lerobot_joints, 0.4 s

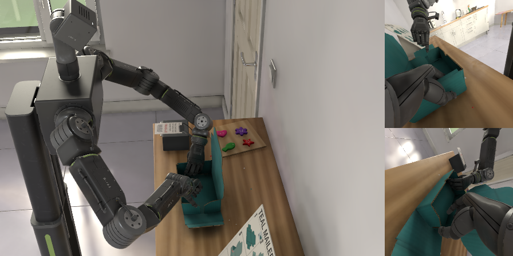R joints 43 53 -78 115 51 -35 -31, 429 -106 77, 39 -2 -92, 4 100 0, 21, tips 12 16 104, 13 62 105, 5 36 63, -8 34 56, -18 33 50. L joints 44 36 -72 76 106 -66 -64, 412 107 23, -35 -6 -94, 2 100 -7, 3, tips 13 -31 104, 18 -47 105, 4 -46 105, -10 -46 101, -23 -44 91. Torso joints 890. Base. Camera 363 -1424 1397, 4 80 -60, 100 -6 -2
{"right_j1.pos": 43.4, "right_j2.pos": 53.1, "right_j3.pos": -78.4, "right_j4.pos": 114.6, "right_j5.pos": 51.4, "right_j6.pos": -35.4, "right_j7.pos": -31.4, "right_grip.pos": 25, "right_thumb_x.pos": 12.5, "right_thumb_y.pos": 16.2, "right_thumb_z.pos": 104.3, "right_index_x.pos": 12.9, "right_index_y.pos": 62.4, "right_index_z.pos": 105.4, "right_middle_x.pos": 5.5, "right_middle_y.pos": 36.4, "right_middle_z.pos": 62.6, "right_ring_x.pos": -8.1, "right_ring_y.pos": 34.0, "right_ring_z.pos": 55.8, "right_little_x.pos": -18.0, "right_little_y.pos": 33.0, "right_little_z.pos": 49.8, "left_j1.pos": 44.4, "left_j2.pos": 36.1, "left_j3.pos": -72.5, "left_j4.pos": 76.0, "left_j5.pos": 105.7, "left_j6.pos": -65.6, "left_j7.pos": -64.2, "left_grip.pos": 4, "left_thumb_x.pos": 13.4, "left_thumb_y.pos": -30.8, "left_thumb_z.pos": 104.1, "left_index_x.pos": 18.3, "left_index_y.pos": -46.6, "left_index_z.pos": 105.2, "left_middle_x.pos": 3.8, "left_middle_y.pos": -46.4, "left_middle_z.pos": 104.6, "left_ring_x.pos": -10.3, "left_ring_y.pos": -45.9, "left_ring_z.pos": 100.6, "left_little_x.pos": -22.7, "left_little_y.pos": -44.1, "left_little_z.pos": 91.2, "t1.pos": 890.0, "forward.pos": 0.0, "left.pos": 0.0, "turn_left.pos": 0.0}

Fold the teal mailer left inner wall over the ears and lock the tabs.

{"right_j1.pos": 49.2, "right_j2.pos": 54.2, "right_j3.pos": -78.0, "right_j4.pos": 116.1, "right_j5.pos": 71.8, "right_j6.pos": -44.9, "right_j7.pos": -31.4, "right_grip.pos": 26, "right_thumb_x.pos": 12.5, "right_thumb_y.pos": 15.9, "right_thumb_z.pos": 104.3, "right_index_x.pos": 12.9, "right_index_y.pos": 62.6, "right_index_z.pos": 105.4, "right_middle_x.pos": 5.2, "right_middle_y.pos": 36.4, "right_middle_z.pos": 62.2, "right_ring_x.pos": -8.1, "right_ring_y.pos": 34.0, "right_ring_z.pos": 55.9, "right_little_x.pos": -17.9, "right_little_y.pos": 33.0, "right_little_z.pos": 49.8, "left_j1.pos": 44.3, "left_j2.pos": 36.1, "left_j3.pos": -72.5, "left_j4.pos": 75.9, "left_j5.pos": 105.7, "left_j6.pos": -65.5, "left_j7.pos": -64.2, "left_grip.pos": 0, "left_thumb_x.pos": 17.9, "left_thumb_y.pos": -66.1, "left_thumb_z.pos": 82.5, "left_index_x.pos": 16.1, "left_index_y.pos": -26.5, "left_index_z.pos": 94.7, "left_middle_x.pos": 4.0, "left_middle_y.pos": -40.3, "left_middle_z.pos": 100.9, "left_ring_x.pos": -10.1, "left_ring_y.pos": -44.0, "left_ring_z.pos": 99.8, "left_little_x.pos": -22.8, "left_little_y.pos": -42.7, "left_little_z.pos": 90.8, "t1.pos": 889.9, "forward.pos": 0.2, "left.pos": 0.0, "turn_left.pos": 0.0}
